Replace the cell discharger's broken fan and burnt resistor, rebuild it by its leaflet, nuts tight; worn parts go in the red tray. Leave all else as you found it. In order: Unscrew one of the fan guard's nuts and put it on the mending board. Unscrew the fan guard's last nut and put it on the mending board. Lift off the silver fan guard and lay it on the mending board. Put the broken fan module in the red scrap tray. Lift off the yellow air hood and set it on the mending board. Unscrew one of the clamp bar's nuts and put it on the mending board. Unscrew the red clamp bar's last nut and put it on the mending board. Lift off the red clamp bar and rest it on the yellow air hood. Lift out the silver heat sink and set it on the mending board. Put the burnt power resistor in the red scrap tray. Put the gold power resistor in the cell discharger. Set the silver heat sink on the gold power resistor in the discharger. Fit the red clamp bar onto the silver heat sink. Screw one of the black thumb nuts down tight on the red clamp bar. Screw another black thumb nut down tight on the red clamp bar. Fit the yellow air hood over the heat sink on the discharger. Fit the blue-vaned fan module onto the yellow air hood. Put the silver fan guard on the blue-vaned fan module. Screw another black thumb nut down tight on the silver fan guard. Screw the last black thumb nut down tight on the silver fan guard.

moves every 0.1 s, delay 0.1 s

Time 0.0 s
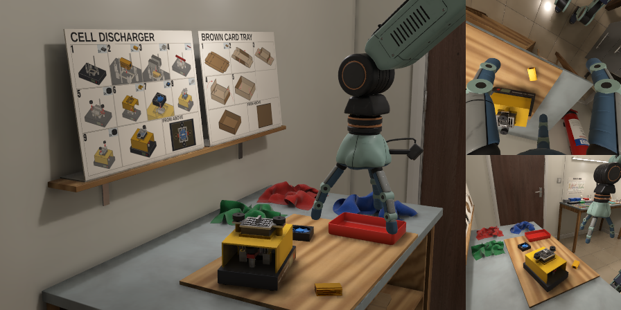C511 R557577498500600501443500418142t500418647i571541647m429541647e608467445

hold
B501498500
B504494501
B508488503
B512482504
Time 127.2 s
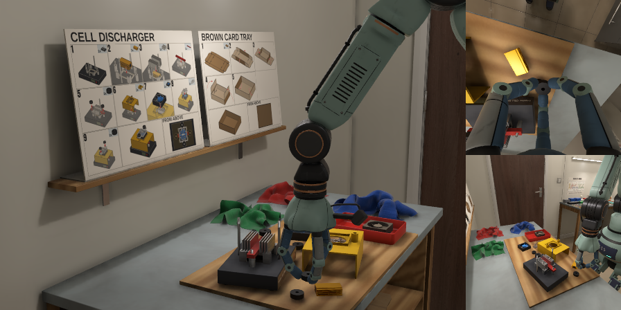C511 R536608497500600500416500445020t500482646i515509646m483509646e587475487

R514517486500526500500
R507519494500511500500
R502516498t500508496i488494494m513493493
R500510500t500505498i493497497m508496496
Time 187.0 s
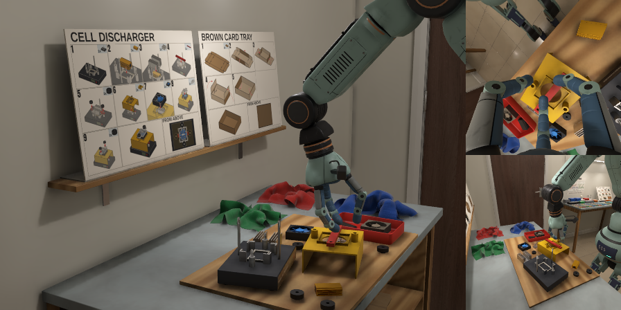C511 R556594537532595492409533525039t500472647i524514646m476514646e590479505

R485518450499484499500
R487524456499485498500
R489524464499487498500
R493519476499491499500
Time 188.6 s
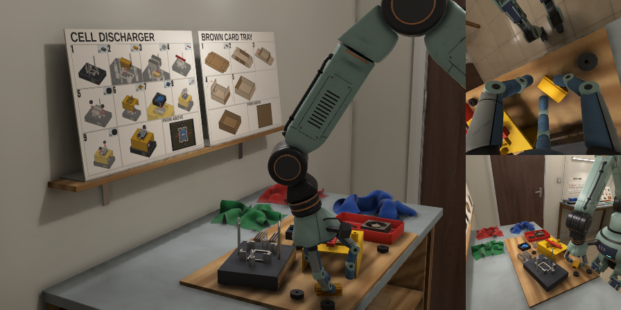C511 R547615510536593502407536495037t500473647i523513647m477514646e575487494

R499502500t500505500i496498500m503498500
Rt500505500i499500500m499500500
R499500500t500505500i500501500m499501500
R498501500t500501499i496498498m505498498
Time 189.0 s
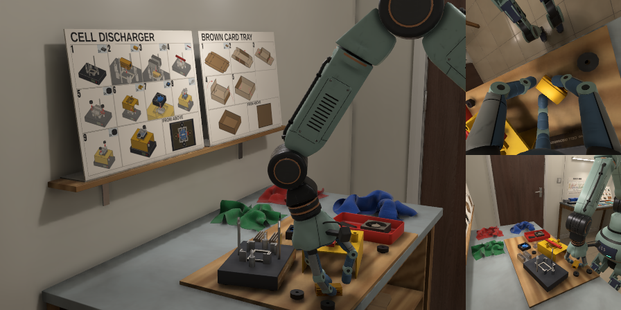C511 R547615510536593502407536495030t500479647i521512647m479511647e574487494

Rt500503498i492495497m510495497
R499500500t500505497i488493495m513493495
hold
hold
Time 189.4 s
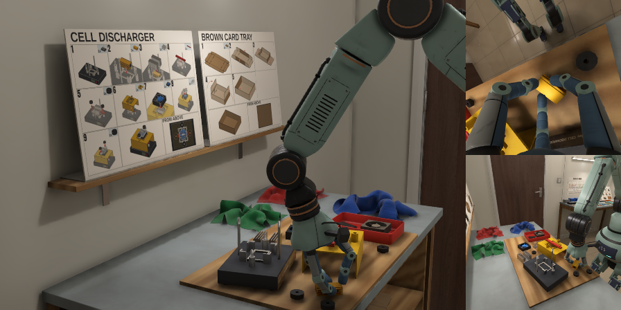C511 R547616510536593502407536496022t500485644i520508646m481507646e574488494

hold
R500494500
R499487501500499500500
R496479503500496501500
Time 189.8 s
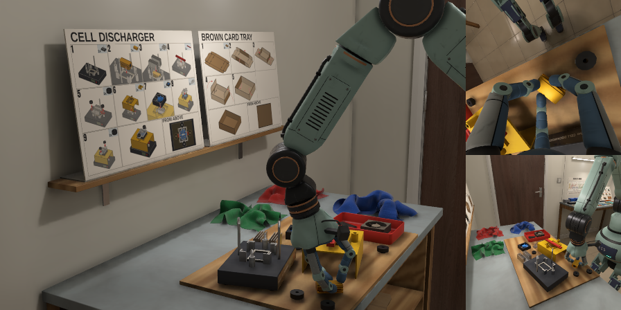C511 R546614510536593502407536495021t500486643i520508646m481506646e575487494

R492473507499490502500
R484469514499481503500
R476466520499472503500
R472464523500467503500
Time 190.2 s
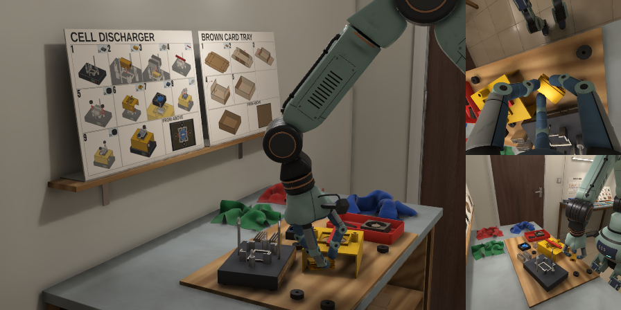C511 R540600516531595509410532470021t500486643i520508646m481506646e581481492

R471464523501467502500
R470465524502466501500
R469469525503466499500
R466479528504466498500
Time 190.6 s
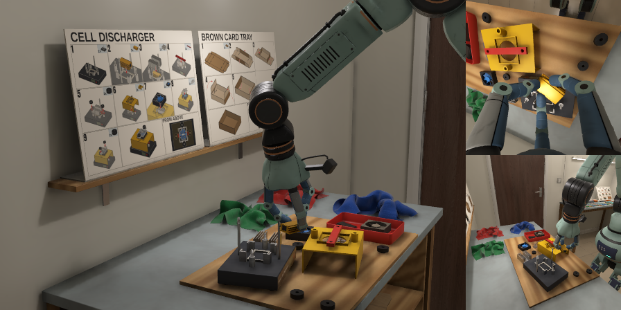C511 R528586526522595523431531435021t500486643i520508646m481506646e584478491

R464491529504467497500
R469507525504473497500
R478520519504480498500
R488531510503490499500
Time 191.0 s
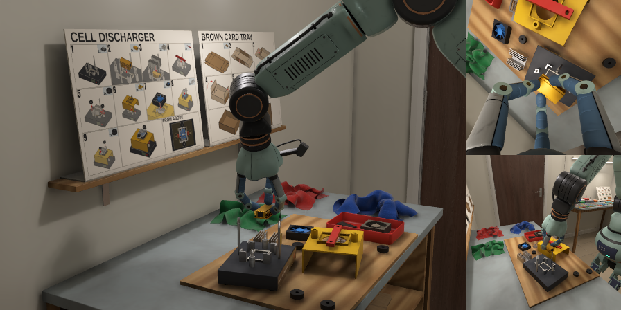C511 R514585537513593535467538414021t500486643i520507646m481506646e579482492

R496536503501497500500
R499532500
R500521500
R501511500
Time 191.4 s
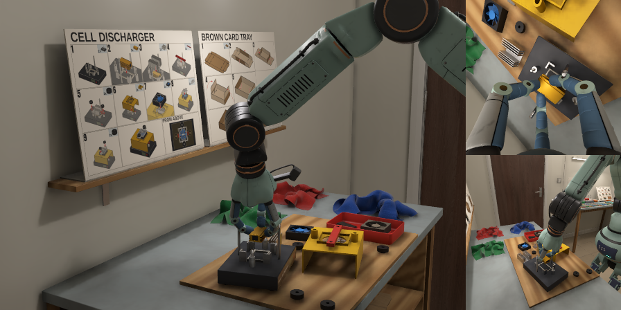C511 R512598539512592537472539412021t500486643i520507646m481506646e573489494

R501504500
hold
hold
hold
R500502499
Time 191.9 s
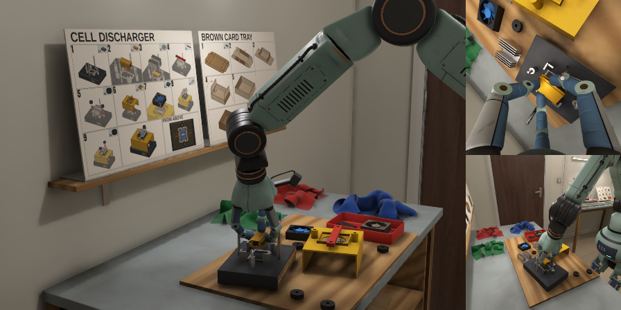C511 R512600539512592538472539412021t500486643i520507646m481506646e572490495

R500504499
R499505498501499500500
R499505498
R500505499
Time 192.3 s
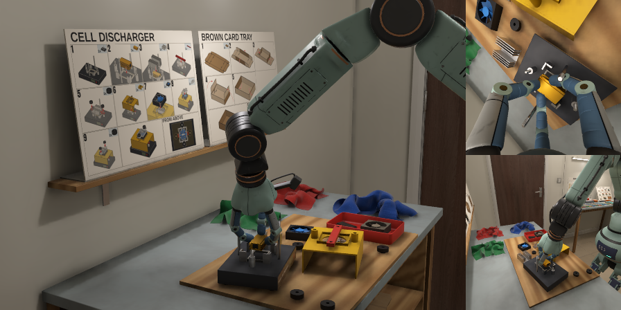C511 R512602539512592538473540413021t500486643i520507646m481506646e571491495

R500505499500500499500
R500505500
R499505500
R500505500
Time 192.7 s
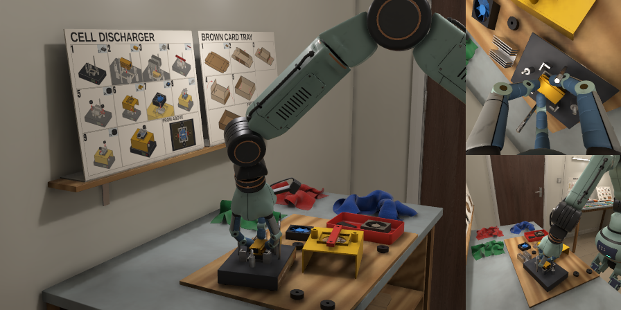C511 R512604539512591538473540413021t500486643i520507646m481506646e570493495

R500505500
R500505500
R500505500
R500505500
